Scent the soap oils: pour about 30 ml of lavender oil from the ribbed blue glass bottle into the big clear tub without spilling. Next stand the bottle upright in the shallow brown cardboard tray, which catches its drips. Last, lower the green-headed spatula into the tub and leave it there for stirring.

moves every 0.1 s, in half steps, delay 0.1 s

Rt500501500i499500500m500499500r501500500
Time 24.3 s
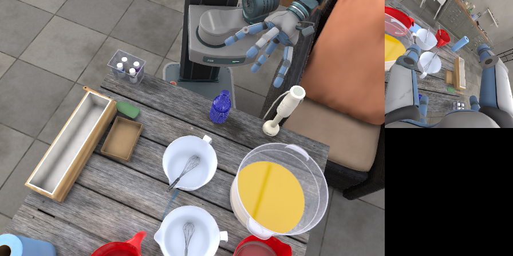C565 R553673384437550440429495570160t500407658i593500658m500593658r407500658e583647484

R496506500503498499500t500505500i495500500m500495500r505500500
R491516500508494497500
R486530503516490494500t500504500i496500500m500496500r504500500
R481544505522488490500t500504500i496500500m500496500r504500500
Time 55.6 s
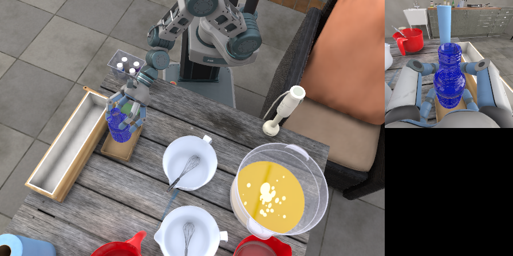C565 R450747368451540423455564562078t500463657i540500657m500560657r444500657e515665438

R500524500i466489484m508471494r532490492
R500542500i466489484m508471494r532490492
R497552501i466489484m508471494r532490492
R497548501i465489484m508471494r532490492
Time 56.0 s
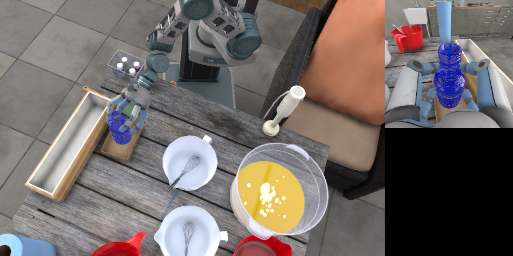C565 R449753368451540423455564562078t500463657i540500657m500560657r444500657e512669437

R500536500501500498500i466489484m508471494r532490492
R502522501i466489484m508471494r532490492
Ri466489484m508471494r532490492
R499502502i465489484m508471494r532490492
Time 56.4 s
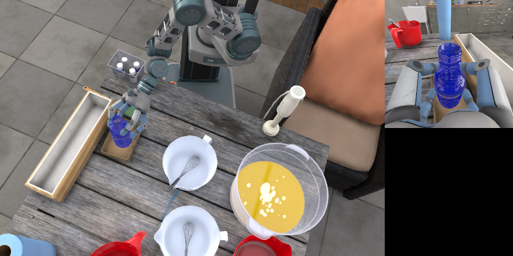C565 R449760368451540423456565562078t500463657i540500657m500560657r444500657e506675437

Ri465489484m508471494r532490492
Ri465489484m508471494r532490492
R500498500500500500500i465489484m508471494r531490492
Ri465489484m508471494r531490492
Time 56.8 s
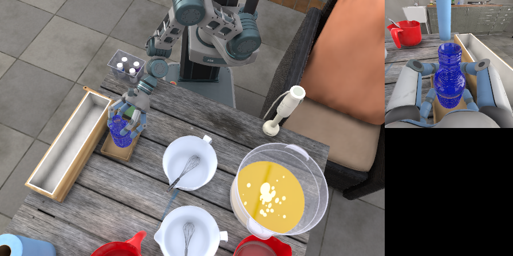C565 R449760368451540423456565562078t500463657i540500657m500560657r444500657e506675437

Ri466489484m508471494r531490492
Ri466489484m508471494r531490492
R500500500t500516495i473496489m506478496r524497495
Rt500505498i491497497m502493499r508497499
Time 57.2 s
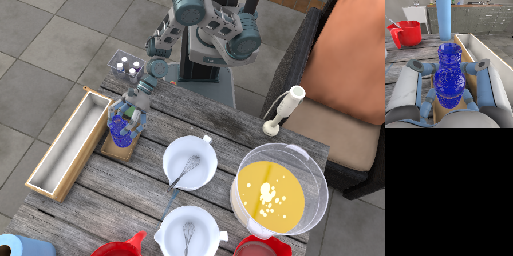C565 R449760368451540423456565562078t500463657i540500657m500560657r443500657e506675437

Rt500499500i501500500m500501500r499500500
Rt500497500i503500500m500503500r497500500
Rt500495500i505500500m500505500r495500500
Rt500475500i522500500m500516500r484500500
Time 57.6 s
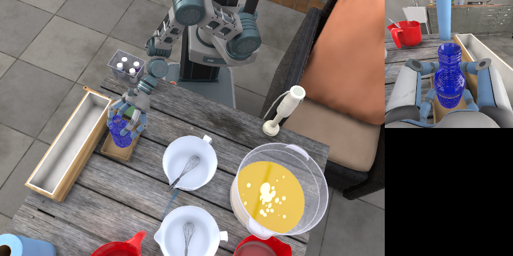C565 R449760368451540423456565562084t500460657i543500657m500562657r441500657e506675437

Rt500464500i539500499m500527500r470500499
Rt500470500i531500500m500522501r477500500
Ri517500500m500509500r491500500
Rt500496500i504500500m500497500r504500500
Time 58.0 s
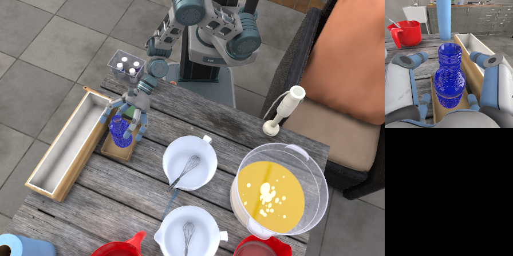C565 R449760368451540423456565562143t500425657i576500657m500587657r415500657e506675437

Rm500492500r508500500
Ri499500500m500492500
hold
hold
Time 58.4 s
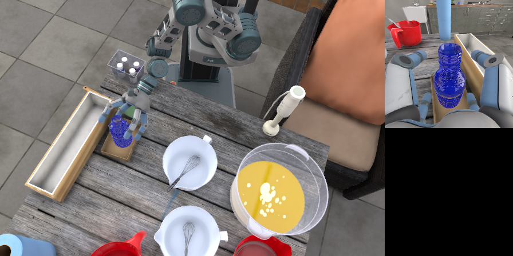C565 R449760368451540423456565562137t500423658i577500657m500579658r422500657e506675437

hold
R509490515t500506500i494500500m500495500r506500500
R520478530502500501500t500512500i488500500m500488500r512500500
R531462550t500512500i488500500m500488500r512500500
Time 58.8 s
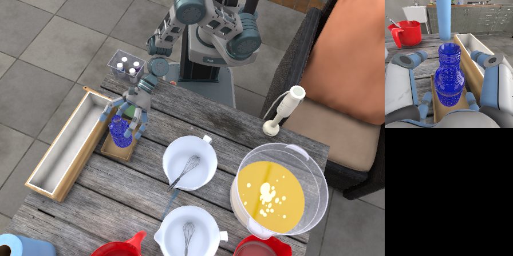C565 R450759370451540423456565562130t500426658i574500658m500575658r426500657e507674438

R534452563504498500500t500512500i488500500m500489500r512500500
R525452568513492495500t500512500i488500500m500489500r512500500
R511460566523488492500t500512500i488500500m500488500r512500500e542436523
R495472557530484491500t500512500i488500500m500488500r512500500e531442505
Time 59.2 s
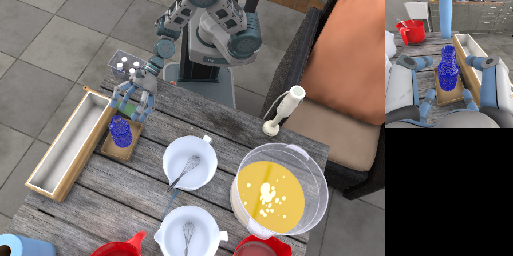C565 R457749383454546424454561565099t500443658i559500658m500561658r441500657e517664446

R484484547534482491500t500512500i488500500m500488500r512500500
R476488546534482491500t500512500i488500500m500488500r512500500
R465488550534484491500t500512500i488500500m500488500r512500500
R446490555534486491500t500512500i488500500m500487500r512500500
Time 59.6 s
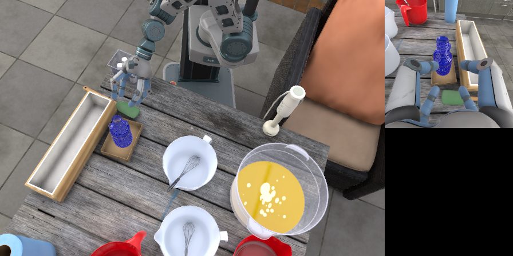C565 R453746394466566433449547572070t500458658i545500658m500546658r455500658e522655446

R431492559535488489500t500505500i488500500m500487500r512500500
R417496560533490490500t500505500i494500500m500494500r505500500
R409500559528492490500i495500500m500495500r505500500
R405502557524494491500t500506498i494500498m500494498r506500498
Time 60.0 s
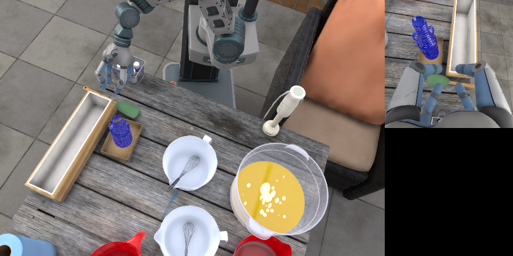C565 R438745407477583449446533577048t500467658i534500658m500534658r466500658e514655445

R404506554523496492500t500501500i499500500m500498500r501500500
R406514551523500492500r501500500
R408524547523502492500i501500501r499500501
R411540544524506489500
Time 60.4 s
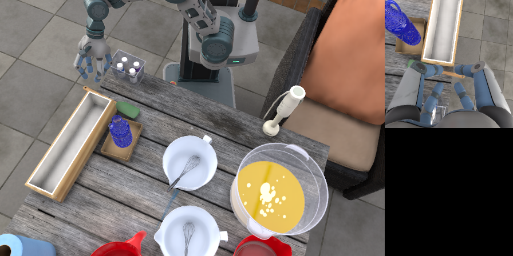C565 R418748419484592463446523581044t500469658i531500657m500532658r469500657e496661445

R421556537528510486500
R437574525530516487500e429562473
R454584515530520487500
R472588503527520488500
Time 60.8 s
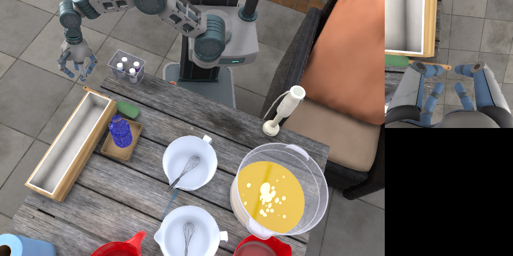C565 R403761427492598483455512589044t500469658i532500658m500532658r468500658e477672443

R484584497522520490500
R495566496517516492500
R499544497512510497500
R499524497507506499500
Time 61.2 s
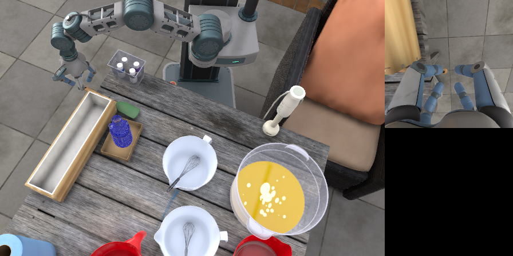C565 R400777428500600498467502595044t500469658i531500658m500532658r468500658e467683437

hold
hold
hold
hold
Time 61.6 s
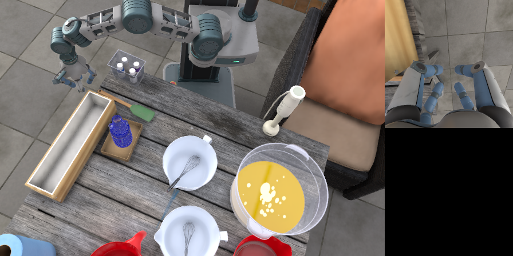C565 R400779427500600500469500595044t500469658i531500658m500532658r468500658e466685435

hold
R508482506497502501500
R518462510495504502500
R535444509491506505500
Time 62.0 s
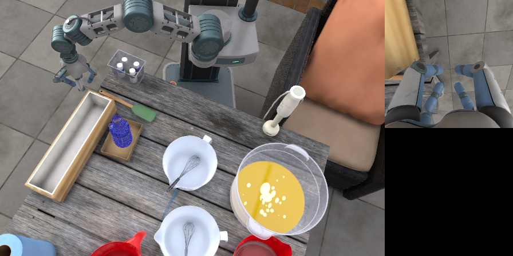C565 R401776428500600499470501595044t500469658i531500658m500532658r468500658e467684435

R552438505489508504500
R573446488488510503500
R588464473488508503500
R595482461490506502500
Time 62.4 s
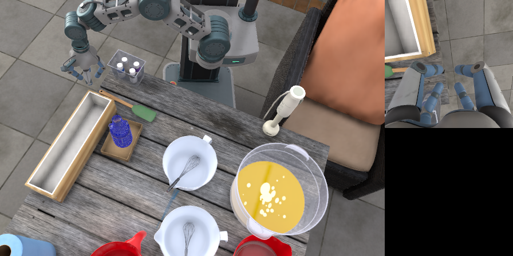C565 R413765427495599491476508597044t500469658i531500658m500532658r468500658e480673438

R597492457493506501500
R595496456493506501500
R591500457493506501500
R572518464495504502500e557492494
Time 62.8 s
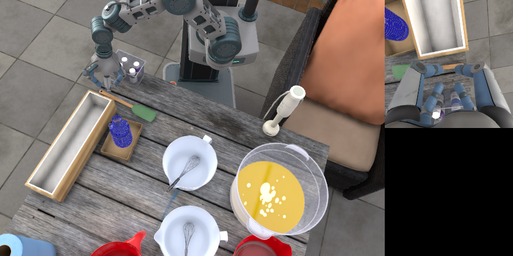C565 R431763419493599486479512597044t500469658i531500658m500532658r468500658e498664436

R549538473497502501500
R523546486498502499500
R502544494
R496544498
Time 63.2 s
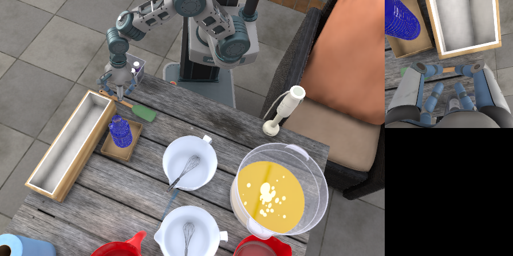C565 R443769412491598483482515597044t500469658i531500658m500532658r468500658e506663435

R496542498
R496538498
R494534498
R498526499
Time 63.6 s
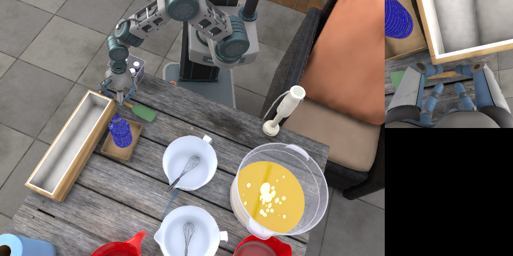C565 R442778412491598483482515597044t500469658i531500658m500532658r468500658e501667434

R499516502
R501508503505500498500
R500502504513500495500
R502500505517498490500
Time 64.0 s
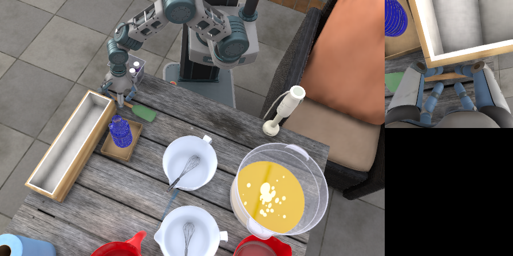C565 R442782412492598484482514597044t500469658i531500658m500532658r468500658e499670433

R504500506519498491500
R504500506517500492500
R503500503513500495500
R501500503508500497500
